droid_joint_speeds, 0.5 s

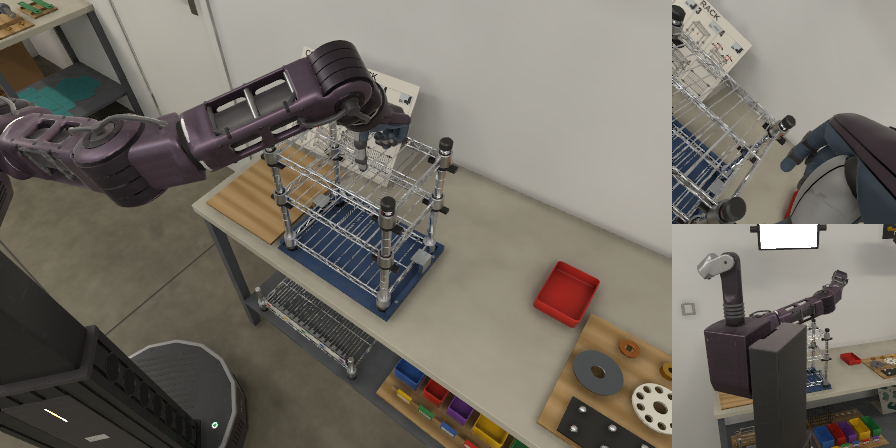R joints 74 138 -71 51 115 -75 -37, -66 -708 494, -2 2 -100, 67 -74 -2, 32, tips 13 9 104, 12 69 105, 5 37 62, -8 34 56, -18 32 50. Torso joints 792. Base. Camera -558 -578 934, 64 -8 -76, -19 -98 -6

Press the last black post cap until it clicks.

[0.24, 0.07, -0.18, 0.87, -0.03, 0.21, 0.12, 0.78, 0.001, 0.010, -0.001, 0.001, -0.015, -0.001, 0.000, 0.000, 0.000, 0.000, 0.000, 0.000, 0.000, 0.000, 0.000, 0.001, 0.000, 0.000, 0.000]
